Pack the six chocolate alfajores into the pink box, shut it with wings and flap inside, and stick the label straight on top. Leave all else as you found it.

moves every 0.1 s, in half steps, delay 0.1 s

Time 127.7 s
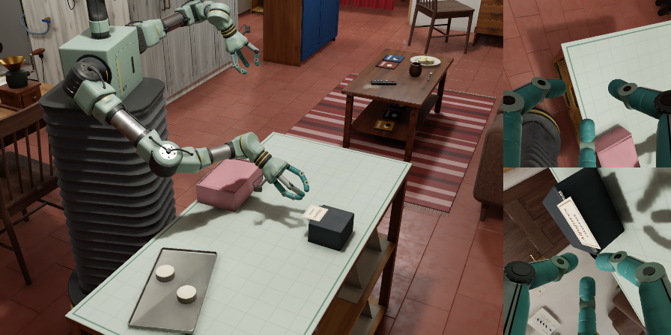C530 R540744628576551459519543588022t500481646i516510647m484510647e432706622 L496688779546588505587455481050t500533646i529484647m471483647e440648839

R525528480
R529518482
R530510480
R527504483
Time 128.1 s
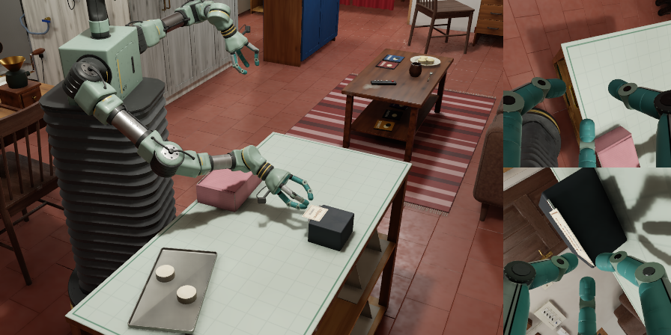C530 R545750625579544457522545587022t500481646i516510647m484510647e434707627 L496688779546588505587455481050t500533646i529484647m471483647e440648839

R518500488
hold
hold
hold
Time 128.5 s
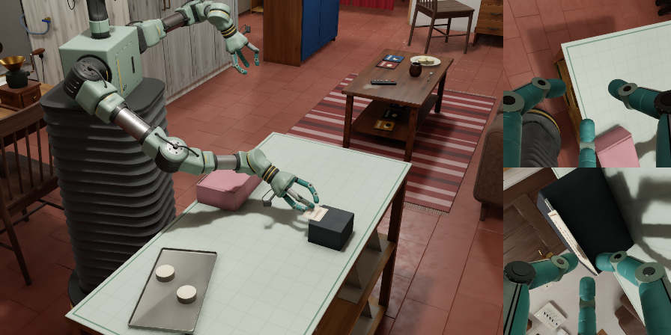C530 R548751623579544457522545587022t500481646i516510647m484510647e436706629 L496688779546588505587455481050t500533646i529484647m471483647e440648839

hold
Rt500504500i496498500m504498500
Ri496497500m504497500
Rt500504500i495497500m505497500
Rt500504500i495497500m505497500
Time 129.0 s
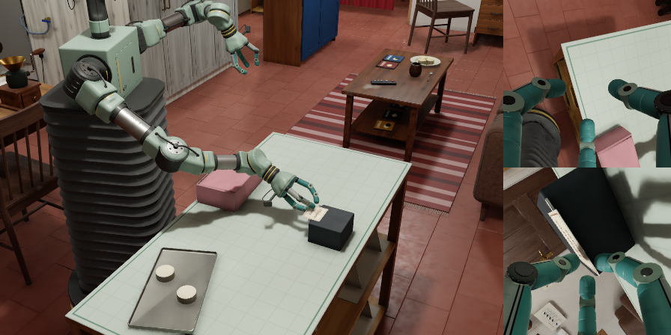C530 R548751623579544457522545587017t500484646i514508647m486508647e436706629 L496688779546588505587455481050t500533646i529484647m471483647e440648839

Rt500504501i495497500m505497500
Rt500504501i495497500m505497500
Rt500505500i495497500m505497500
Rt500506499i495497499m503498499
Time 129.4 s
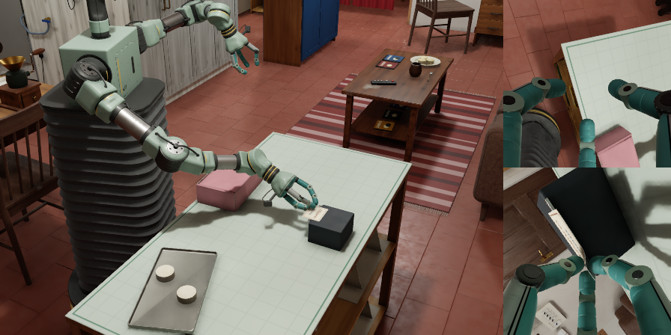C530 R548751623579544457522545587005t500488647i509505647m491505647e436706629 L496688779546588505587455481050t500533646i529484647m471483647e440648839

Rt500507499i498499499m501500499
Rt500506497i492495495m508496495
Rt500512492i482489487m518490488
Rt500514490i478487484m521488485
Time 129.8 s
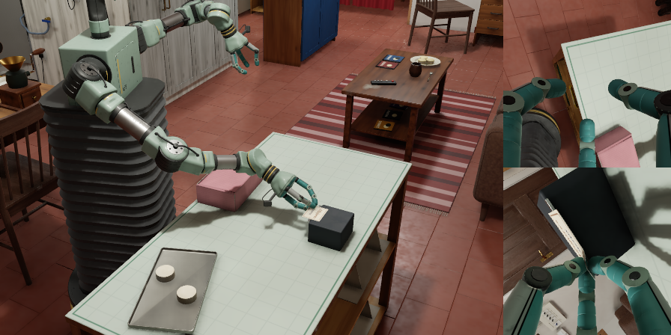C530 R548751623579544457522545587000t500492647i508505648m493503647e436706629 L496688779546588505587455481050t500533646i529484647m471483647e440648839

Ri479488485m520490486
R497492497507500502500t500514492m519490487
R498488494514498504500
R498482491522498505500
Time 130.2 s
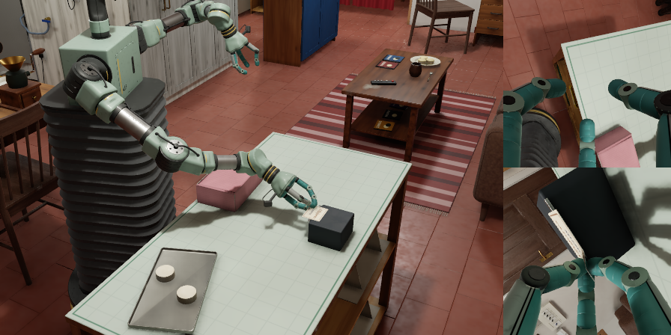C530 R548751623579545458522544587000t500493646i506504647m494502646e436705628 L496688779546588505587455481050t500533646i529484647m471483647e440648839

R498478488526498507500
R499476486528498506500t500516491i478487484m521489485
R499476486527498504500t500517489i476485481m524488482
R497476487523498502500t500519487i474484478m526486479
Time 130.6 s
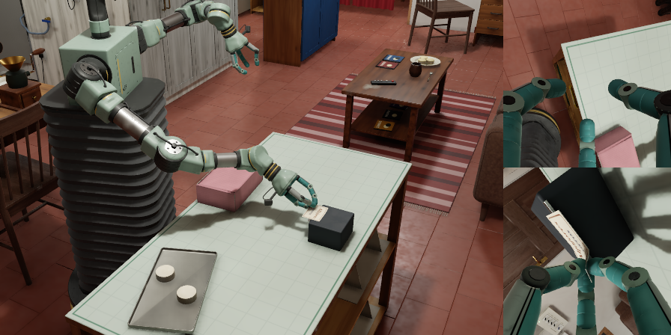C530 R548749622578552464519534592000t500493646i506504647m494502646e435703624 L496688779546588505587455481050t500533646i529484647m471483647e440648839

R496478485518500500500
R497478487516500497500t500519488
R497478487515500496500
R496478485512500496500t500518488
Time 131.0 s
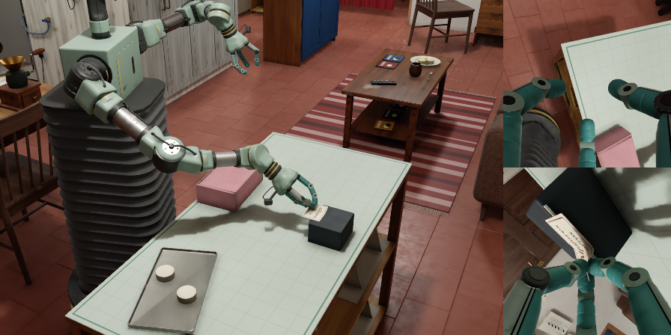C530 R548748621577557471518523596000t500494645i506505647m494502646e434702620 L497688779546588505587455481050t500533646i529484647m471483647e440648839

R496478485509500495500
R495478484506500495500i474482478
R495480484506500495500
R496482483508500494500
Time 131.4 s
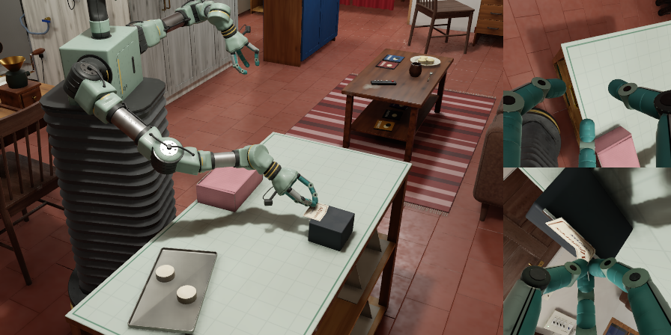C530 R548746620578557475518516597000t500494645i506506647m494502646e433701618 L497688779546588505587455481050t500533646i529484647m471483647e440648839

R496482483508500494500
R498484481509500492500
R496486480508502494500
hold
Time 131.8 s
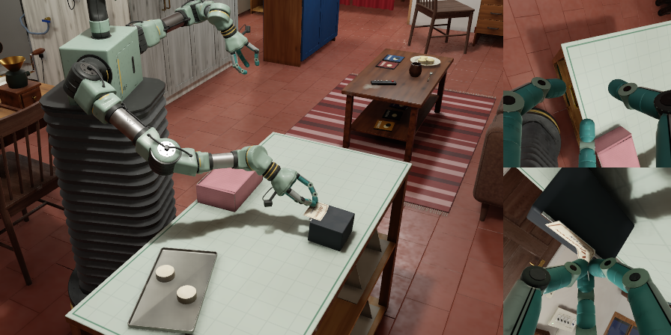C530 R548745619580557479518511598000t500494645i506506647m494502646e432701616 L496688779546588505587455481050t500533646i529484647m471483647e440648839

R497488484502502496500
hold
hold
hold
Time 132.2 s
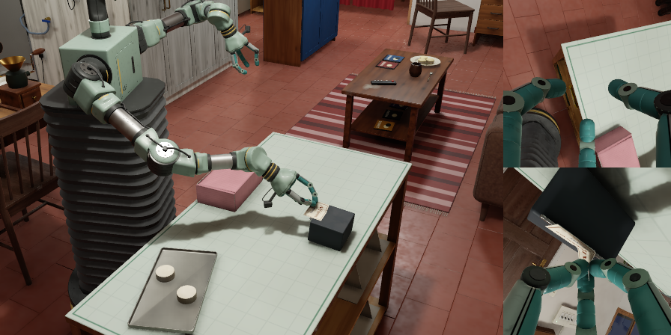C530 R548745618581556481519507598000t500494645i505507647m494502646e431701615 L496688779546588505587455481050t500533646i529484647m471483647e440648839

R497490484502500496500i475480478
R496490480505502493500
R497488477508502494500
R497490477508502494500
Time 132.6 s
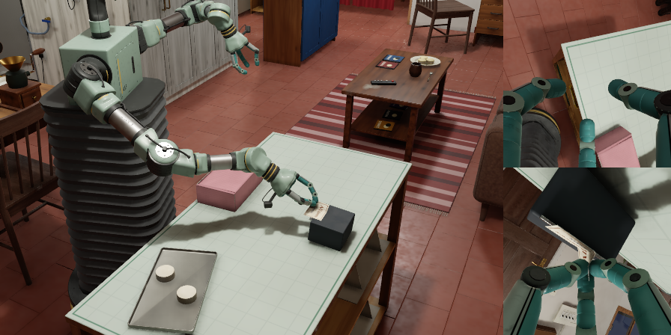C530 R548745618581555482518505598000t500494645i505507647m494502646e431701614 L496688779546588505587455481050t500533646i529484647m471483647e440648839

R498490478
hold
hold
R499500483i476481479
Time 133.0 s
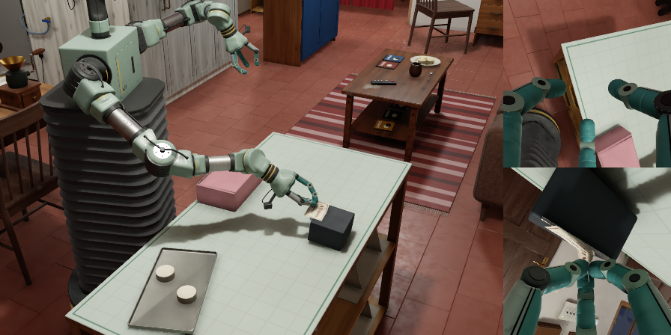C530 R548743617583554484518501598000t500494645i504507646m494502646e430701613 L496688779547588505587455481050t500533646i529484647m471483647e440648839

hold
Rt500516490i479485483m524489483
Rt500513493i483487487m520491487
hold
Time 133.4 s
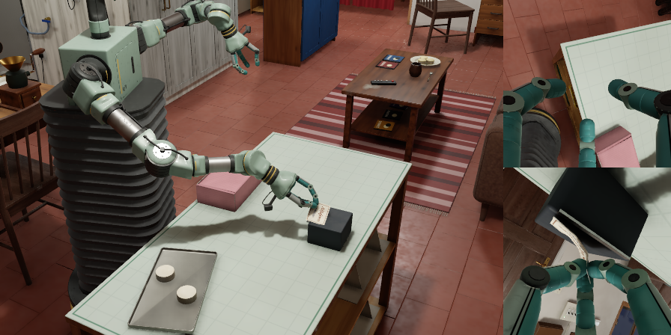C530 R548744615582554483519501598000t500493645i504506646m494501646e430701613 L497689778546588506587455481050t500533646i529484647m471483647e440648838

R491492502
R491494502
R494496502t500514492
hold
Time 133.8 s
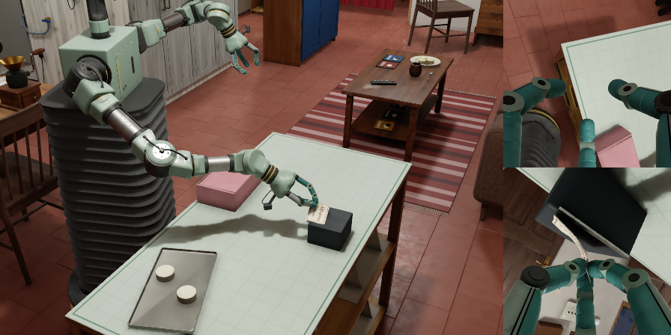C530 R547743615583554483519502598000t500493646i504506646m494501646e430701612 L496688779547588505587455481050t500533646i529484647m471483647e440648839

hold
hold
hold
hold
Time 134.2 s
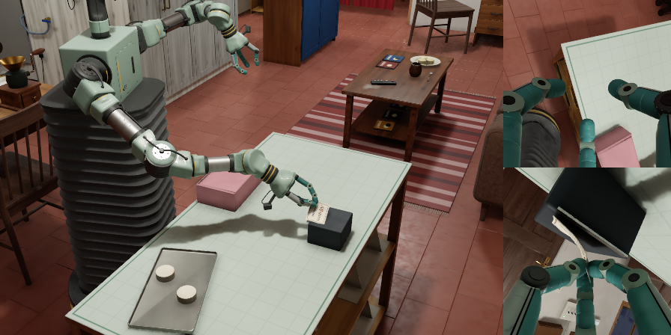C530 R547743615583554483519502598000t500493646i504506646m494501646e430701612 L497688779546588505587455481050t500533646i529484647m471483647e440648839

Re507488499
Re511476494
Re515464490
Re517458489
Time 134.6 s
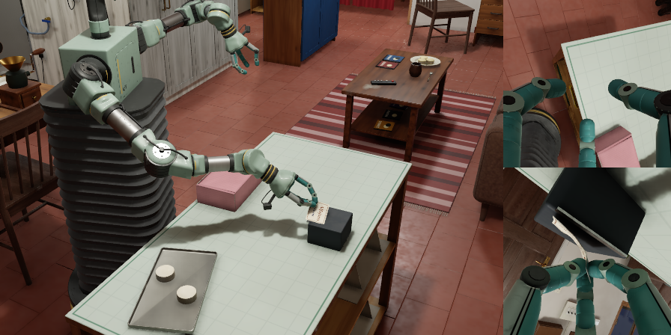C530 R547743616583554483519502598000t500493646i504506646m494501646e430700612 L496688779546588505587455481050t500533646i529484647m471483647e440648839

Re520454489
Re519454492
Re522454495
Re522454498
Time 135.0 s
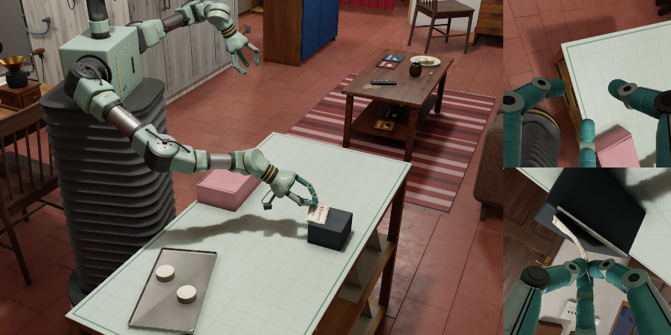C530 R547743616583554483519502598000t500493646i504506646m494501646e432693609 L496688779546588506587455481050t500533646i529484647m471483647e440648839

Re521454501
Re522454505
Re525454508
Re524456511
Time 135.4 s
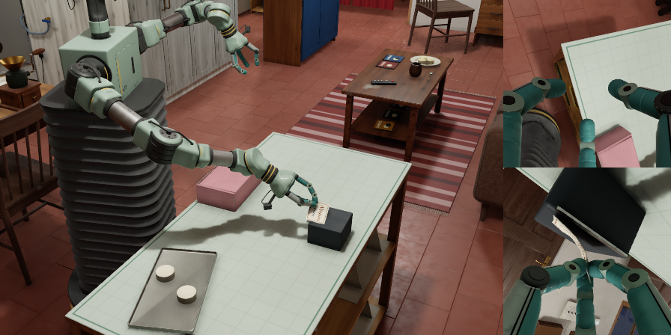C530 R547743615583554483519502598000t500493646i504506646m494501646e435685608 L496688779546588505587455481050t500533646i529484647m471483647e440648839

R494490499e522456508
R488470502
R478450511498500501500
R459440526494502505500
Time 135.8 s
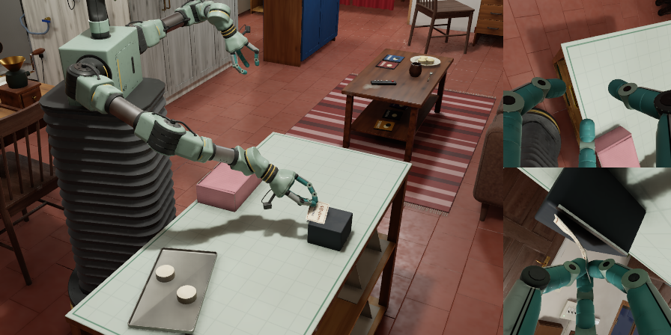C530 R547742616583553483519502598000t500493646i504506646m494501646e437679608 L496688779546588506587455481050t500533646i529484647m471483647e440648839

R442444550490502510500
R423464576487502513500t500515491i481486485m521491485
R408482596485502517500t500517490i479485483m523489483e504472499
R398492606484502518500t500519488i477484480m526488480e512482511
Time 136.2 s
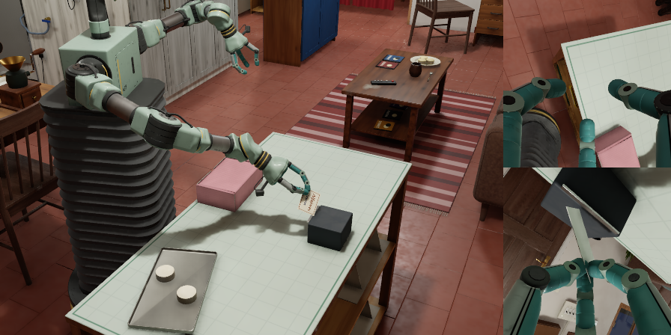C530 R540734622580556480520506598000t500493646i504506646m494501646e435672603 L496688779546588506587455481050t500533646i529484647m471483647e440648839

R396494610482502520500i476483479m527488479e523482525
R395494612481502521500
R393494613480502519500
R393496613481502521500
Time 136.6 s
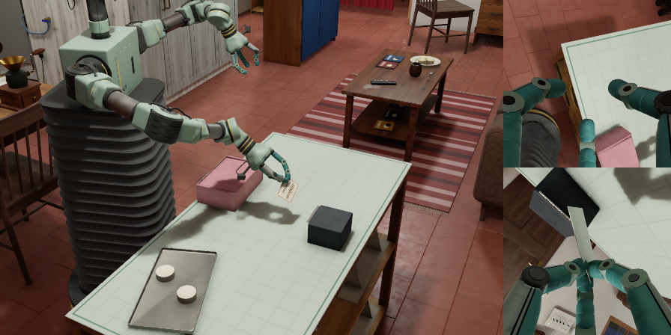C530 R524734638574562474520517597000t500493646i504505646m494501646e437669605 L496688779546588506587455481050t500533646i529484647m471483647e440648839

R395496614482502520500
R396498613482502520500
R396500613482502520500e551494595
R395500614481502521500e554488611
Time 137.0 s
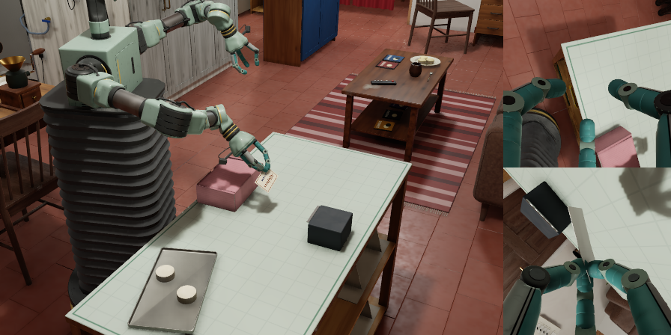C530 R508734655567566467519528594000t500493646i504505646m494501646e443669614 L496688779546588505587455481050t500533646i529484647m471483647e440648839

R395498614481502521500e554476624
R393496613482502520500
R401498604484502518500
R415502585484502515500
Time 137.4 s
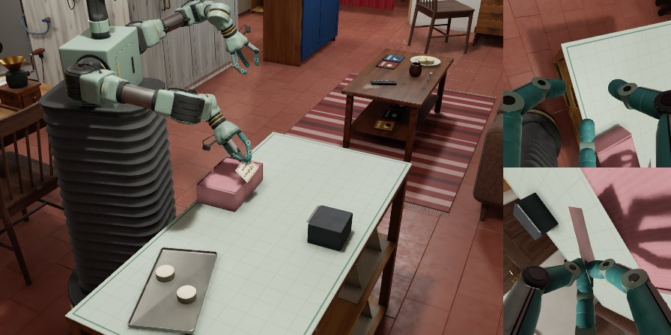C530 R492734673560570460516538591000t500493646i504505646m494501646e451666632 L496688779546588505587455481050t500533646i529484647m471483647e440648839

R437506562486504511500
R461506534i477484481m525488481
Rt500513492i483487487m520491487
hold
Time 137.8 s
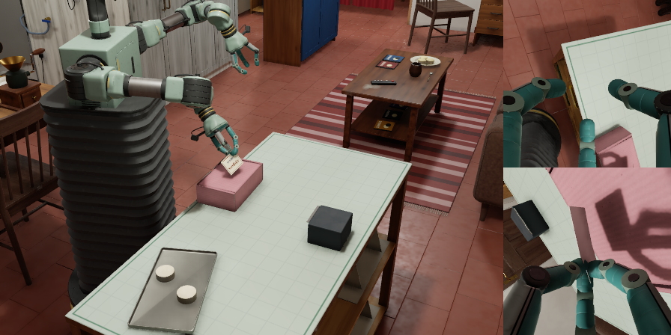C530 R481735684555570454514546588000t500493646i504505646m494501646e456661649 L496688779546588505587455481050t500533646i529484647m471483647e440648838

hold
hold
Rt500514492
hold
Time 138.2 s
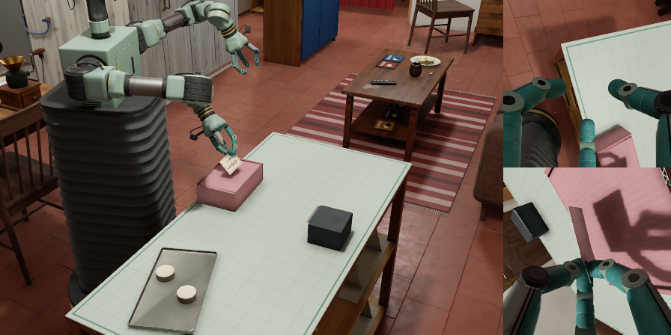C530 R480735685554570453514547587000t500493646i504505646m494501646e456661650 L496688779546588506587455481050t500533646i529484647m471483647e440648838

hold
R499498498
R500500497
hold
hold
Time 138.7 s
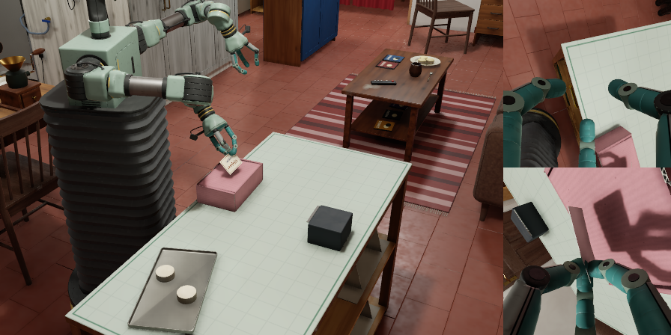C530 R481735685554570454514547587000t500493646i504505646m494501646e456662650 L496688779546588505587455481050t500533646i529484647m471483647e440648838

hold
R493510495500496503500
R489522493499492506500
R489534493502492512500
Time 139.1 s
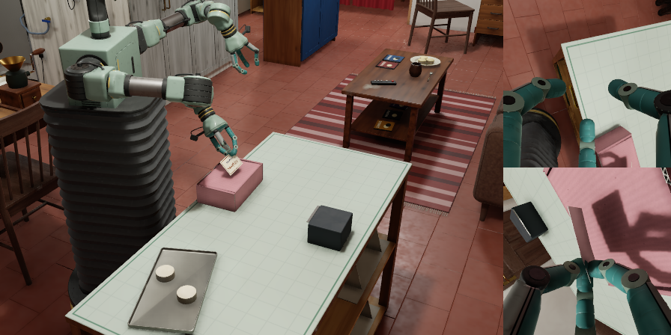C530 R481736685554571454513547587000t500493646i504505646m494501646e456662650 L496688779546588505587455481050t500533646i529484647m471483647e440648838

R491540495504494517500
R493538498510496528500
R493532501515498537500e485550453
R494526499517500540500
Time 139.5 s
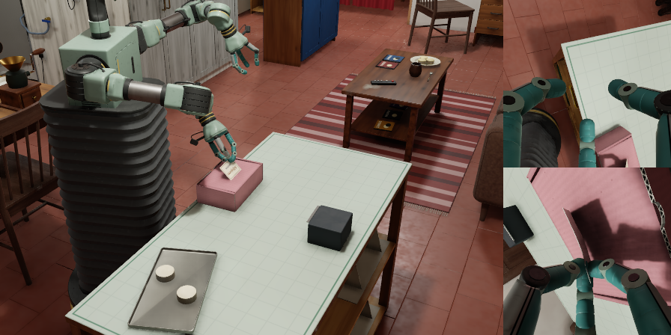C530 R479743684545579458504545589000t500493646i504505646m494501646e454669644 L496688779546588505587455481050t500533646i529484647m471483647e440648838

R493522501518500542500
R494516499514500533500
R496510498510500525500
hold
